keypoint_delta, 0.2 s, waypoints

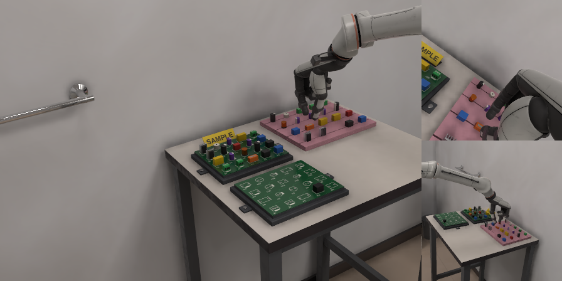R 236 583 1330, -3 100 3, -49 -4 87, 4, tips 21 48 177, 22 85 178, 9 62 106, -14 57 94, -30 55 85. Base. Camera 654, -4 44 90, 100 8 0

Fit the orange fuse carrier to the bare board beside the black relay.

R501502502496499506501499499t500500500i500500500m500500500r500500500l500500500
